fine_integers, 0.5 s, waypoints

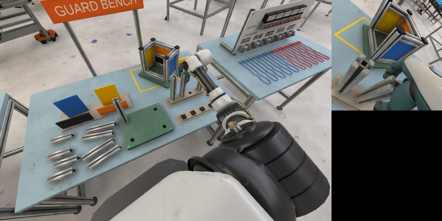R 516 -511 194, 0 0 -100, 99 -17 0, 49, tips 15 15 124, 23 79 126, 6 79 126, -9 40 66, -21 39 60. Base. Head -35 55. Camera 51 -47 766, 47 -33 -82, -57 -82 0
51627,-51074,19448,-23968,-20227,2,4872,1532,1502,12445,2343,7892,12575,639,7855,12565,-949,4011,6552,-2122,3894,5955,0,0,0,-6093,9587

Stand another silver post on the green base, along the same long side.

51669,-51121,19515,-23983,-20250,-22,3492,1538,2165,12448,2344,7061,12579,637,6965,12569,-950,4015,6536,-2090,3898,5937,8,-1,3,-6083,9586
